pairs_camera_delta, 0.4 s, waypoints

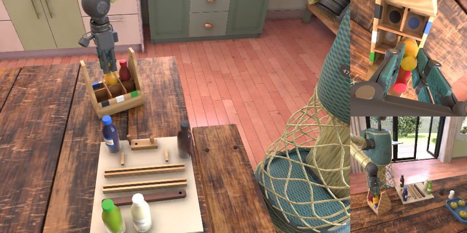R -248 -189 1004, -1 70 71, -46 -64 62, 24. Camera 741, 0 -70 -71

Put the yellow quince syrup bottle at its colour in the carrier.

position x=+0 y=+2 z=+2 grip=-3
